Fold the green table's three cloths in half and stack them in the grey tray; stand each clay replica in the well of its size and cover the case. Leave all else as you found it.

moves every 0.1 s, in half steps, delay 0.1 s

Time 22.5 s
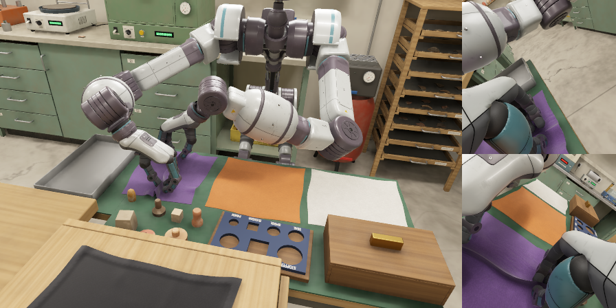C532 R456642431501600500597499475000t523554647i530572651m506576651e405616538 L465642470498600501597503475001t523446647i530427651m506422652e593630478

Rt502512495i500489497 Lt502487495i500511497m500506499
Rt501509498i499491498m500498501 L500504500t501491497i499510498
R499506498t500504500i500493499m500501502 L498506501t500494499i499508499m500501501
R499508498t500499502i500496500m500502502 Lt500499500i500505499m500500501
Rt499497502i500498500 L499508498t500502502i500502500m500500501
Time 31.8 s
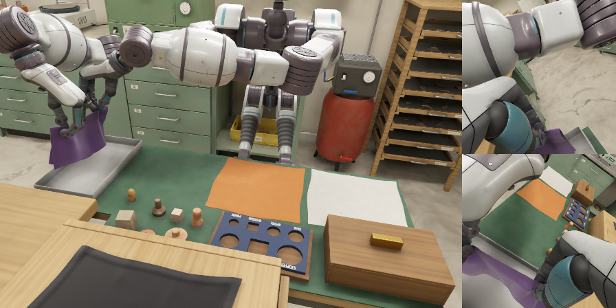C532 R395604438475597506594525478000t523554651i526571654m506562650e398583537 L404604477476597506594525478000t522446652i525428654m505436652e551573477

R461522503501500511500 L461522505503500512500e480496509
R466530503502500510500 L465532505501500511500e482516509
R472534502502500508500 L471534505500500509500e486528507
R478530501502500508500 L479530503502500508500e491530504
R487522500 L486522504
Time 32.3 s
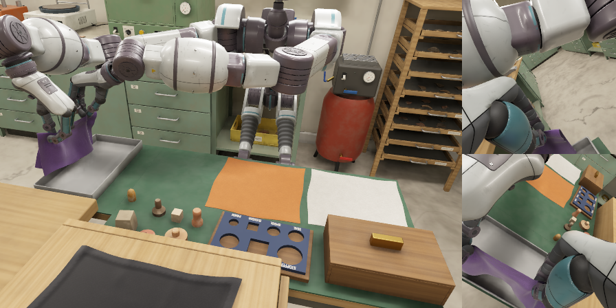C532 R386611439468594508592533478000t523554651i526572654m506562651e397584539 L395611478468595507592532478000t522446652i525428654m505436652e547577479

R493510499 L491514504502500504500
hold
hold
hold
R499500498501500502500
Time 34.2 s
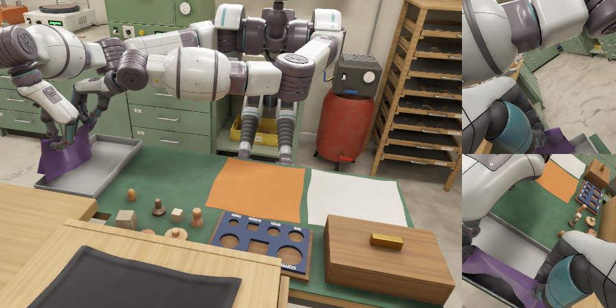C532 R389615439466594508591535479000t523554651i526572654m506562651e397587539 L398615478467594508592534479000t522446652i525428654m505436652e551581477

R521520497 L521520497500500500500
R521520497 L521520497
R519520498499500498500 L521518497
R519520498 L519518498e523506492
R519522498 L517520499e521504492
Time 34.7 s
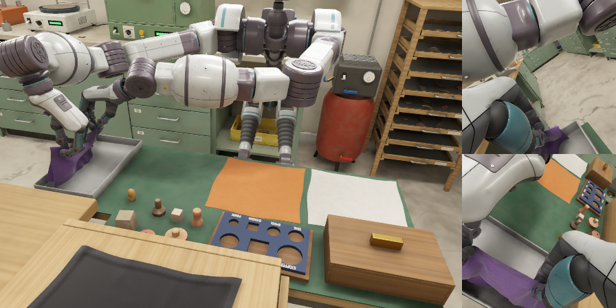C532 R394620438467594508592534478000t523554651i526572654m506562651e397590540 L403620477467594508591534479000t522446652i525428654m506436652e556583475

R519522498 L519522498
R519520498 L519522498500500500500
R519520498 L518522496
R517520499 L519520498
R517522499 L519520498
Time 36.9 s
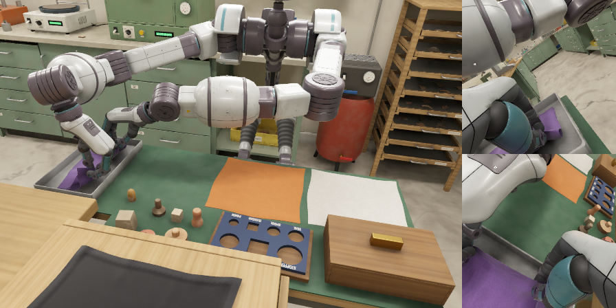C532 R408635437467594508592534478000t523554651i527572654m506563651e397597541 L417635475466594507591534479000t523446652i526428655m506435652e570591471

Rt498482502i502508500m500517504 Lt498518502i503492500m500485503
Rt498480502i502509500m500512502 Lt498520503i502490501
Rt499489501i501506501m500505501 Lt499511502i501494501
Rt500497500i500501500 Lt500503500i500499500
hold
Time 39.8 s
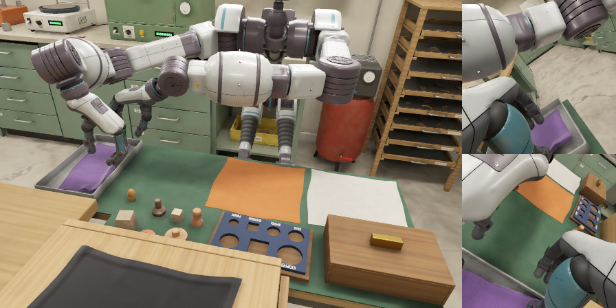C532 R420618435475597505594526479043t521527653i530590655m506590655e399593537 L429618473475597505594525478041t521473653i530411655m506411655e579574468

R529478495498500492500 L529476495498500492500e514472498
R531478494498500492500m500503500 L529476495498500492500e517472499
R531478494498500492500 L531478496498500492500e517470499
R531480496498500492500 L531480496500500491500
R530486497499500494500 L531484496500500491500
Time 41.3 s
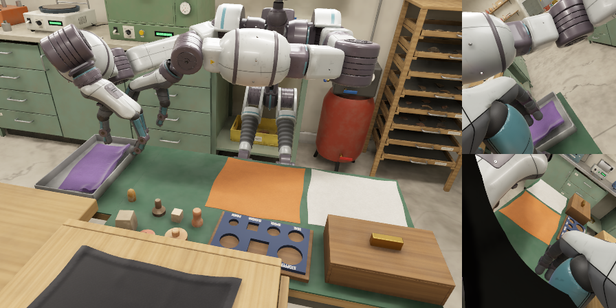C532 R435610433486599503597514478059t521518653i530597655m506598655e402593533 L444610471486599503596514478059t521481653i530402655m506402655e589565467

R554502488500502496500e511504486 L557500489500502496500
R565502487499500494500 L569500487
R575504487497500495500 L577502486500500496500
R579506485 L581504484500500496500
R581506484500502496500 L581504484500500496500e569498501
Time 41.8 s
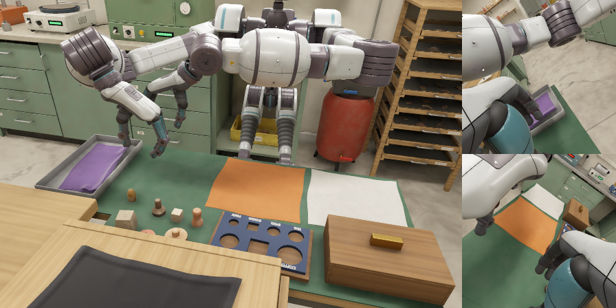C532 R451611430490599502597511477059t521518653i530597655m506598655e406596528 L460610468489599503597511477060t521482653i530402655m506402655e605565466

R579506485499502494500 L582508486500502496500e568496503
R577508486498500492500 L580508487499502494500
R577508486497500495500 L577508486
R577512486497500495500e524512476 L577510486499500494500
R575512485497502495500e523510478 L577512486e563502508
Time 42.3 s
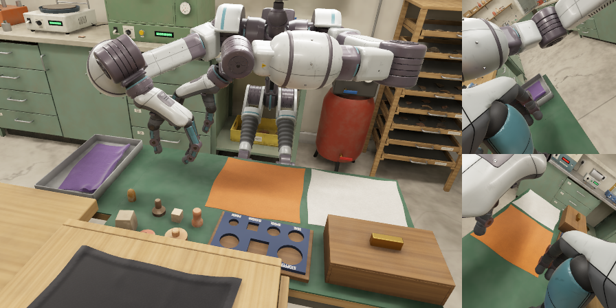C532 R471612426494600501597506476059t521518653i530597655m506598655e413599521 L481612464493600501597507476060t521482653i530402655m506402655e623566467

R574512487499502494500e525512477 L575512487500502496500e561500511
R574512487499500494500e528514476 L574512487500502496500
R574514487499500494500e529516477 L574512487499500494500
R574516487497502495500e527516478 L574514487499500494500
R574518487e529516477 L574516487
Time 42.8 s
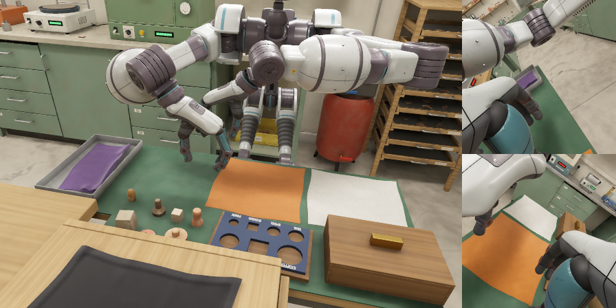C532 R491616422499600501597502475059t521518653i530598655m506598655e420602515 L501615461497600500597503476060t521482653i530402655m506402655e639566471

R575520489498500496500e531516477 L576520488
R578526488e535518477 L580526487501500497500
R580534487e539518475 L580534487
R574542487e536520478 L574544487
R564550490 L566548489
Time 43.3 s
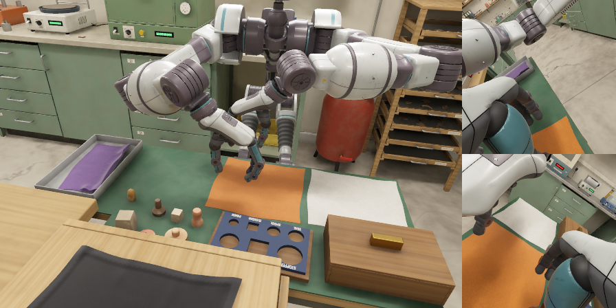C532 R511623419500600500597500475059t521518653i530598655m506598655e429606509 L521622458498600500597502475060t521482653i530402655m506402655e656571477

R546554494 L548554493
R529554495 L531552494
R517548499 L517552499
R511546499 L509544500
R504532500 L504534500
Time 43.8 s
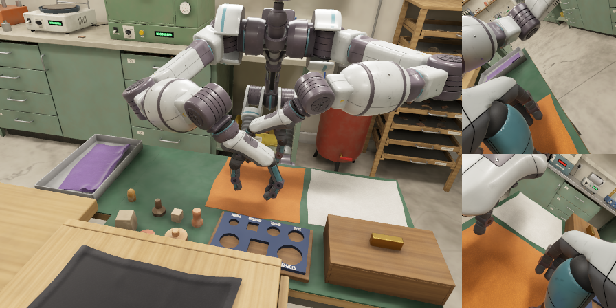C532 R520636417500600500597500475059t521518653i530598655m506598655e434613508 L530635456499600501597502475060t521482653i530402655m506402655e662579481

R500522500 L502520499e500502500
hold
R500504500 L500502500
hold
hold
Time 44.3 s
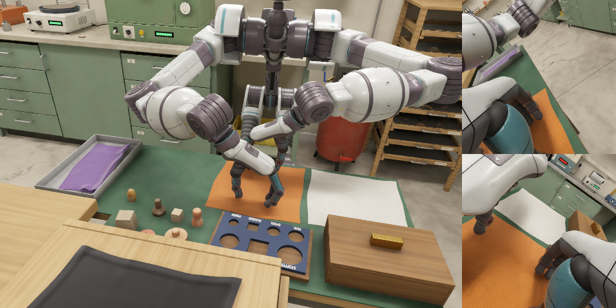C532 R521640417501600500597500475059t521518653i530598655m506598655e434615508 L531639456499600501597501475060t521482653i530402655m506402655e662580481

R500502500 L500502500
R500504500 L500504500
R500506500 L500506500
R500506500 L500506500
R500508500 L500508500
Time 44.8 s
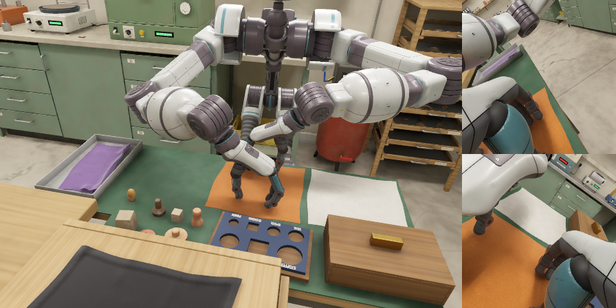C532 R521641417500600500597500475059t521518653i530598655m506598655e434615509 L531640456499600501597501476060t521482653i530402655m506402655e662580481

R500508500 L500508500
R500508500 L500508500
Ri500501500 L500508500
R497508499m500501500 L500508500
L500508500
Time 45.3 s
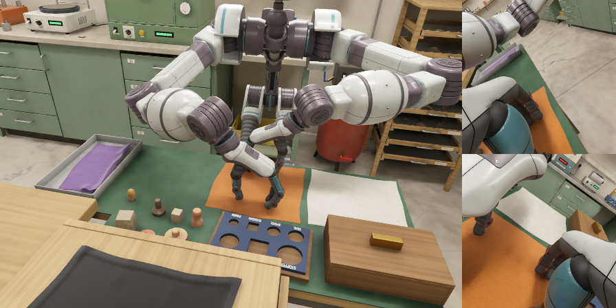C532 R521641417501600500597499475059t521518653i530597655m506598654e434616509 L531641456498600500597502476059t521482653i530402654m506402654e662581481

hold
R500510500i499501500
Li500499500
Ri499502500 Lt501500500
Ri500502500
hold
Rt501499501 Li500498501
Rt501503500i500498500m500497500 Li500499500
R499508498t501506500i500496500m500498500 Lt501493500i500504500m500502500
Rt501516498i500490499m500495499 Lt501485498i500509499m500505499
Rt502524496i500485498m501492499 Lt502476496i500515498m500508498
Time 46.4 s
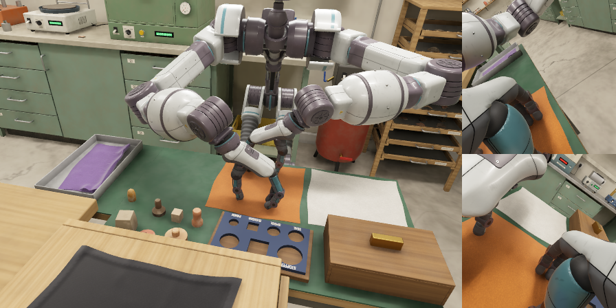C532 R521641417501600500597499475056t521521653i530597654m505597654e434616509 L530641456498600500597502476057t521481653i530403654m506403654e662581481

Rt501516497i500488498 Lt501481497m500508499
R497508499t500503500i500493500m500496500 Lt500495500i500509499
R497508499t499496501i500498500 L504508498t499515503i500496501m500498501
Rt499492502i500501501m500500501
R497510499t499489502i500504501m500502501 Li500494502m500497501
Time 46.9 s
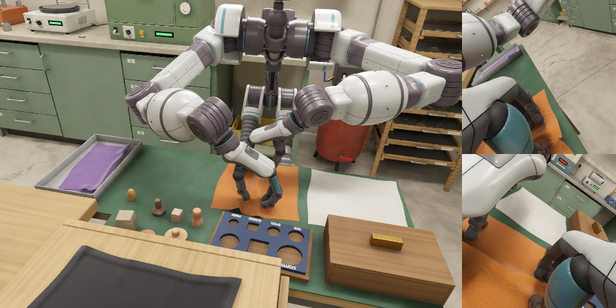C532 R521642417501600500597499475032t522536651i530587654m506589653e434616509 L530641456498600501597502476036t522467652i530411654m506409654e662582481

Rt499489502i500505501m500503501 Lt499510501
Rt499488502i500506501 Lt499509501i500494501
Rt500488501i500507501 Lt499506501
Rt500487501i500507501 Lt500505501i500494501
R497510499t500488501i500507501 L499508498i500494501
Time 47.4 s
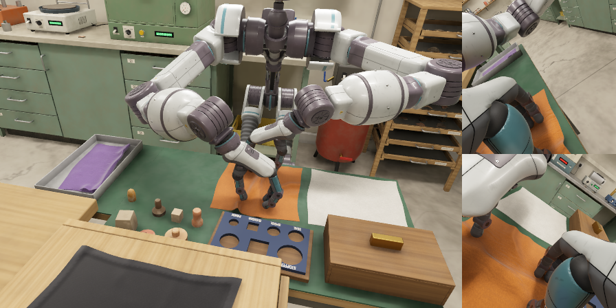C532 R521641417501600500597499475042t521528653i530589654m506592654e434616509 L531641456498600500597502476048t521476653i530409655m506407654e662581481

Rt500490501
R499510498i500507501
Rt500499500i500502500 Lt500497500i500501500m500503500
Rt501510499i500495499m500497499 Lt501491499i500507499
Rt501521497i500488498m500493499 Lt501481497i500513498m500505499
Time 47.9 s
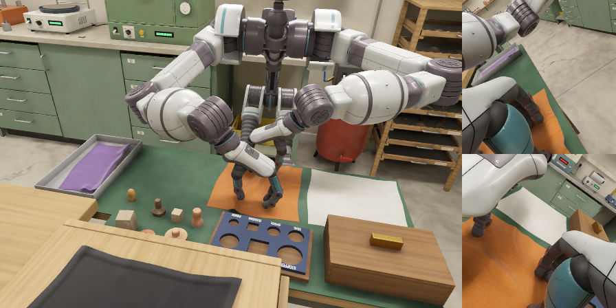C532 R521641417501600500597499475047t521524653i530591654m506592654e434616509 L530641456498600500597502475046t521476654i530409655m506410654e662581481

R499508498t502530493i500481496m500490497 Lt502477495i500517496m500506498
Rt503531490i500477494m500489497 Lt502475493i500521495m500509498
R497508499t502518494i500484496m500491498 Lt501487496i500513497m500507499
Rt500501501i500495500m500495500 Lt500498500i500505500
Rt499495503i500499501m500499501 L501504502t499507503i500499502m500502501
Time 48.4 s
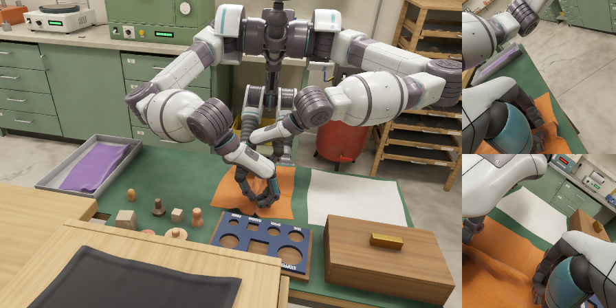C532 R521642417501600500597499475002t524553647i530573651m506577651e434616509 L530642456498600501597502476005t523449648i530428651m506419652e662582481

R500508500t499493503i500500501m500500502 L500506500t499508503i500498501
Rt499493503i500501501 Lt499507503i500497502
Rt498485504i500510503m500504502 Lt499512503i500489502m500498501
Rt499483503i500516503m500509502 L502508499t499517503i500483503m500493502
R499502498500500500500t499479503i500519503m500512502 L499502498500500500500t499520503i501480503m500492502
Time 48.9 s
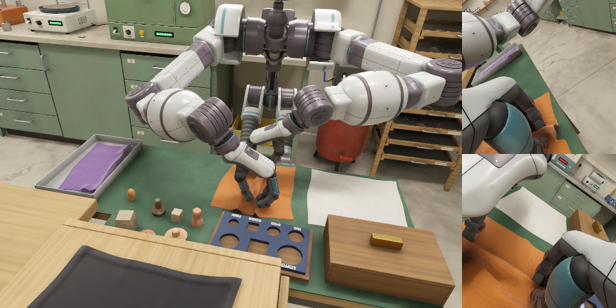C532 R521642417501600500597499475017t522541651i530577653m506580654e434616509 L530641456498600500597502476019t522460651i529423653m506418654e662581481

Rt499481502i500517502m500511501 Lt499518502i501482502m500492501
Rt499486501i500513502m500507501 Lt499513501i501487501m500496500
Lt499509501i500491501m500501500
Li500495501m500503500
Rt500502501i501505501m500500501 Lt500504501i500497501
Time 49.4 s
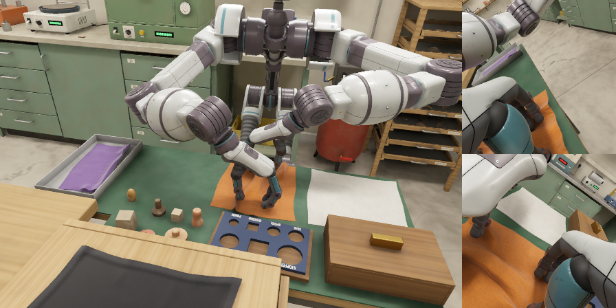C532 R520641417501600499597499475048t521522653i530590655m506591655e434616509 L530641456498600500597502476045t521476653i530408655m506412655e662581481

Rt501507500m500499500 Lt500502500i500499500m500502499
Rt501508499i501503500m500498500 Lt500501500i499500500
Rt501508499i500502500m500498500 Lt500499500i500501500
Ri500501500m500497500 Lt500498500i500502500
R502508499t500501500i500501500 Lt501497500i500504500
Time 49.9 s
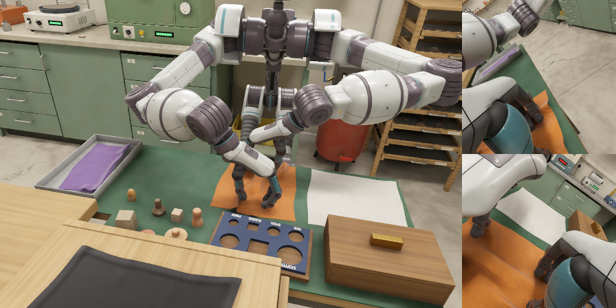C532 R521641417501600499597499475039t522530653i530590655m506589655e434616509 L530641456498600500597502476044t521475654i530408655m506414654e662581481

Ri500500501m500497499 Lt501497500i500505499
Rt499500500i500499500 L501508497t501496500i500506499
R500510500m499497499 Lt501495500i500506499
Ri500499500m500499500 L500508500t501495500
Ri500498500 Li500501500
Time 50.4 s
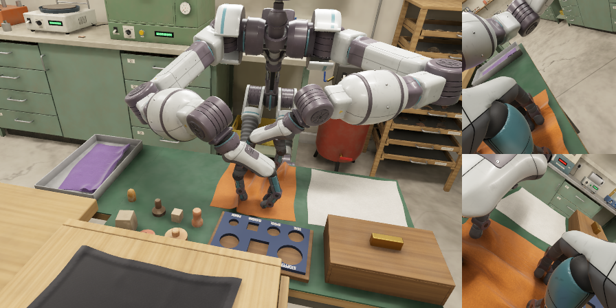C532 R521641417501600499597499475037t521530653i530589655m506586654e434616509 L531641456499600500597501476038t521473654i530414654m506414654e662581481

Lt501495499
R499508498i500497500m500501500 Lt501494499
hold
R497510499 Lt501494499
R497510499i501497499 Lt501494499
Ri501496499 Lt501493499i500499500
Rt500503500i500497499m500497500 Li500502500m500502500
Rt500504500i499497500m500499500 Lm500501500
R499508498t501518496i499489498m500495499 Lt501483496i500510498m500505499
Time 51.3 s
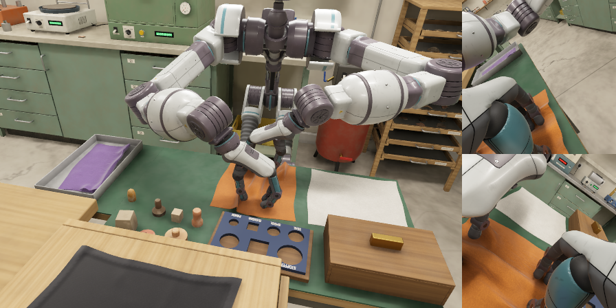C532 R521641417501600499597499475035t521530653i530586654m506586654e434616509 L531641456499600500597501476035t521470653i530414654m506415654e662581481

Rt503530491i499480495m500491497 Lt502472492i500517495m500509497
Rt504533488i500476492m500488496 L499508498t503469489i500522493m500511496
Rt502520492i500483494m500490497 Li499516495m500509497
R498504501t501511496i500489496m500495499 L500504500t501488496i499510497m500506499
R498506501t500506498i500491498m500499501 Lt501493498i500508498m500503500
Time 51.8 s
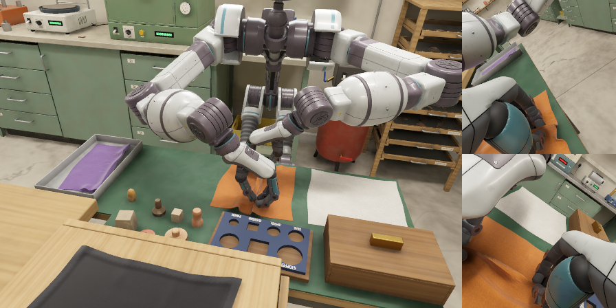C532 R521642417501600500597499475000t524554647i530573652m506574651e434616509 L530642456498600500597502476000t523447647i530428651m506425651e662582481

Rt499501500i500494499m500500501 Lt501497500i500505500m500501501
R500508500t499497502i500496500m500501501 L499508498t500501501i500503500m500500501
Rt499495503i500498501m500501502 L500508500t499504502i500501500m500500501
Rt499494503i500500501 Lt499505502i500499501m500500501
R498510501i500501501m500501501 Lt500504502
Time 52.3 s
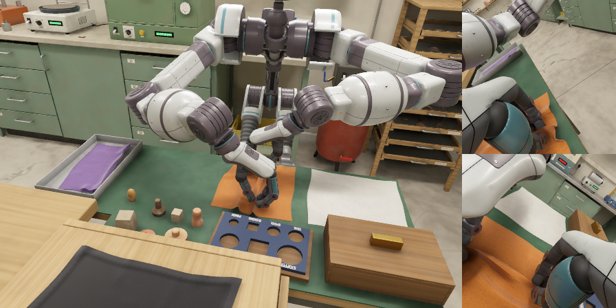C532 R521642417501600499597498475004t522548651i530571653m506574654e434616509 L530642456498600500597502476002t522451650i529429652m506427653e662582481

Rt499495502i500503501 Lt500506502i500497502m500498501
Rt499495502i500504501m500501501 L502508499t500507503i500496502m500499502
Rt500499500i500501500m500499500 Lt500504502m500498501
R500510500t500503499i500498499m500498499 Lt500496500i500501500m500502500
Rt500505499i500497499m500497499 L499508498t501490497i500505498m500504498
R500508500t501512496i500492498m500495498 Lt502484494i500510496m500507497
Rt503523491i500486495m501493497 L499506498t502482493i500512496m500507498
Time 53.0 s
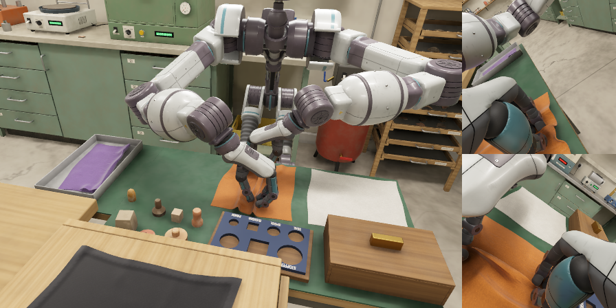C532 R521642417501600499597499475002t522549651i529570653m506573653e434616509 L530642456498600500597502476000t522449651i529430653m506428653e662582481

Rt504528487i500483493m501491496 Lt504474488i500517493m501508497
Rt504528487i499482493 L502508499t504473487i499518492m501509496
R500508500 Lt504473487i499519492
Rt504528487i499481492m500494498
Rt504529487m500494498 Lt505473487m500508497
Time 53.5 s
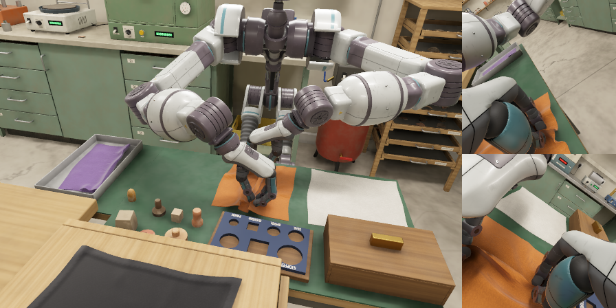C532 R521642417501600500597499475000t522551651i529569653m506568651e434616509 L530641456498600500597502476000t521447650i529430653m506431652e662582481

Ri501480492 L500506500i499520492m500509497
Rt504530486m500494497 Lt505472487
Rm500494497 Lm501509496
Ri497479491m500495498 Li500521491
Lt505471486
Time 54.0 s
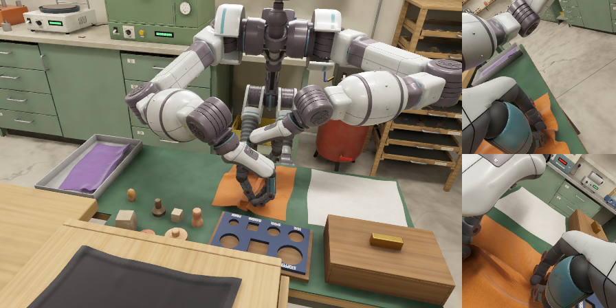C532 R521642417501600499597499475000t522553651i533569653m506565650e434616509 L530641456498600500597502476000t521448651i529430653m506432653e662582481

Rt504529486
L503508501
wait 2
R501506502 L501504502
R502502504 L502500504
R503494505 L503494505
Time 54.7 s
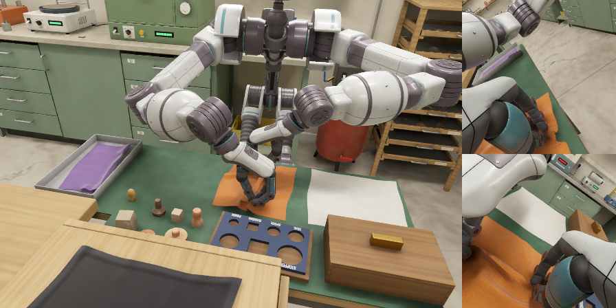C532 R521642417501600499597499475000t522553651i532569653m506564651e434616509 L530641456498600500597502476000t521447650i532431653m506432653e662582481

R502486508501500502500 L501484506499500498500m500509496
R502476508 L499476507
R502470508501498502500 L499470507499502498500
R503468505 L500470504501502497500m501509496
R501466502 L501468502501500497500e496476497
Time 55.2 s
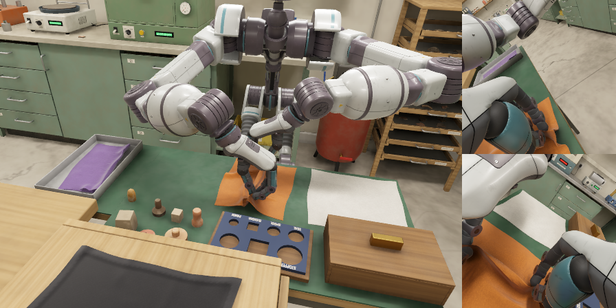C532 R521637419500600500597500476000t522553651i532569653m506564651e433615509 L530636458499600500597501475000t521447650i533432653m505432653e662580481

R500468500 L500468500
R500468500 L500466500
R500466500 L499466498
R500466500e499476494 L500468500
R500468500 L500468500
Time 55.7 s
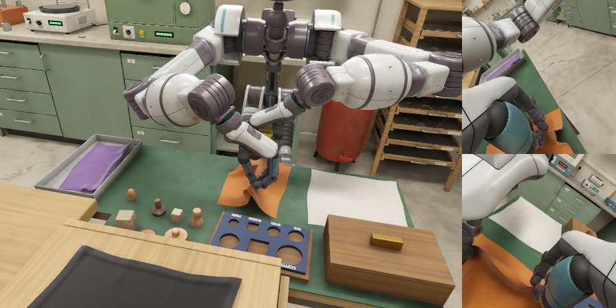C532 R521627419500600500597500476000t522553651i532569653m506564651e433610506 L531627458500600500597500475000t521447650i533432653m505432653e662575480

R500466500 L500466500
R500468500 L500466500
R500468500 L500466500
R500468500 L499468498e498478501
R500466500 L499468498
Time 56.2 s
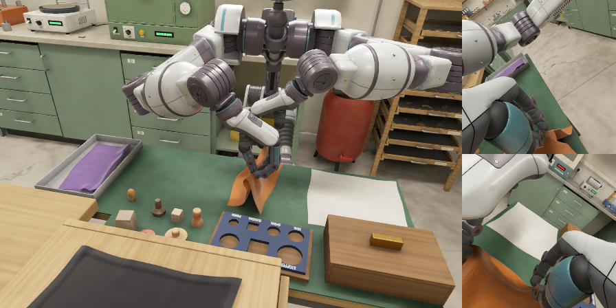C532 R521619419500600500597500476000t522553651i532569653m506564651e434605505 L531618458500600500597500475000t521447650i533432653m505432653e661571481

R500466500 L498466501
R498470501 L497470504
R496470500 L494468501
R492470502 L489470501
R487470501 L488472503
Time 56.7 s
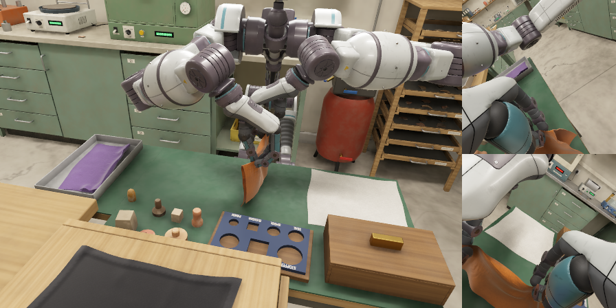C532 R520611419500600500597500476000t522553651i532569653m506564651e434601504 L529610458500600500597500475000t521447650i533432653m505432653e660567480

R487474501 L488476503
R490480502 L490478502
R492486502 L491482500
R494490501 L494488501e495488498
R496494502e496492500 Le498490501
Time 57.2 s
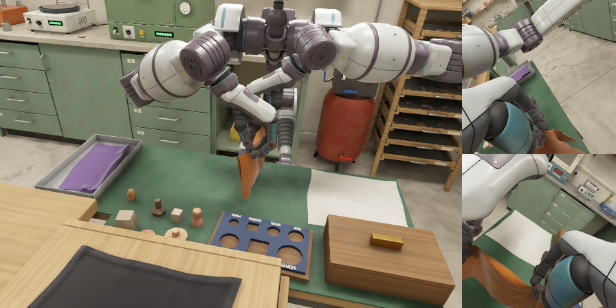C532 R518605420500600500597500476000t522553651i532569653m506564651e433599504 L527605458500600500597500475000t521447650i533432653m505432653e658564479

R498498501
hold
L500502500
hold
hold
